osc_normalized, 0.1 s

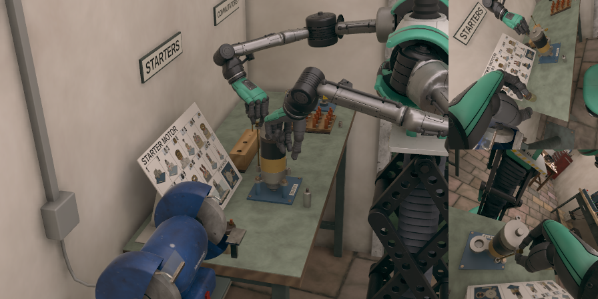R 457 -4 243, 0 0 -100, -93 37 0, 2, tips 16 34 124, 16 59 126, 7 44 75, -10 40 66, -21 39 59. L 273 371 343, 0 -1 -100, -64 77 -1, 24, tips 15 -27 124, 23 -67 125, 6 -66 125, -10 -41 66, -21 -39 60. Base. Camera 5 1592 956, 30 -85 -44, -95 -31 -5

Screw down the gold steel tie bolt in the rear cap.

[-0.003, -0.001, 0.000, -0.001, 0.000, -0.096, 0.99, 0.000, 0.000, 0.000, 0.000, 0.000, 0.000, 0.000, 0.000, 0.000, 0.000, 0.000, 0.000, 0.000, 0.000, 0.000, 0.000, 0.000, 0.000, 0.000, 0.000, 0.000, 0.49, 0.000, 0.000, 0.000, 0.000, 0.000, 0.000, 0.000, 0.000, 0.000, 0.000, 0.000, 0.000, 0.000, 0.000, 0.000, 0.000, 0.000, 0.000]
